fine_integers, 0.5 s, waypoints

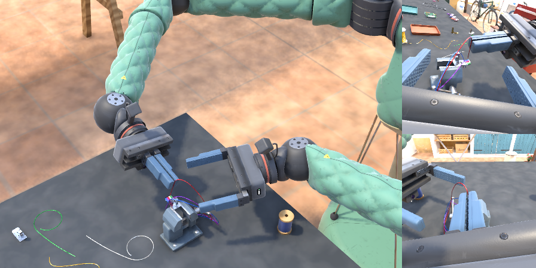R 823 -230 917, 14 98 -15, 97 -11 22, 2. L 783 -192 904, 83 -54 -11, -54 -84 0, 110. Camera 1305 328 1724, -52 -51 -68, -70 71 0
82321,-23003,91700,-13258,-14332,-13782,199,78290,-19215,90408,20126,-5993,17974,11000

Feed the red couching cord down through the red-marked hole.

82508,-22685,90800,-13259,-14334,-13779,582,78326,-19203,90372,20136,-5986,17968,11000
